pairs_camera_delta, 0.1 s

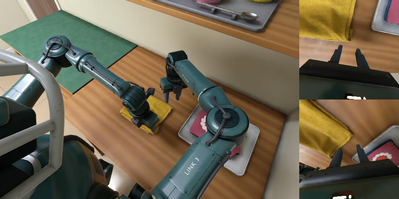R 104 -4 722, 2 68 74, 95 -23 19, 43. L -5 107 646, 21 53 82, 75 45 -48, 41. Base. Camera 1492, -1 -59 -81

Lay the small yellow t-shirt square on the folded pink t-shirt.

R: position x=-6 y=-5 z=+1 rotation rx=-1.3 ry=-5.8 rz=-7.0 | L: position x=-13 y=-6 z=+0 rotation rx=-0.8 ry=+1.5 rz=-0.6 grip=+4 | base forward=+0 left=+0 turn_left=+0.0
